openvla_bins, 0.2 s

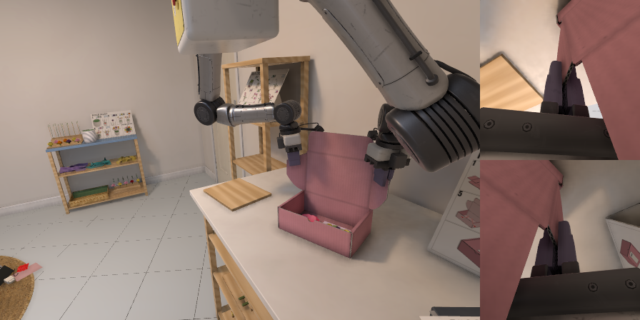R 393 54 715, 2 91 42, 99 -9 14, 2. L 189 5 901, 18 94 28, -8 29 -95, 2. Base. Camera 1293, -7 -95 -31

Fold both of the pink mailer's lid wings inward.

123 128 128 129 156 137 1 128 129 123 127 100 120 0 128 128 128
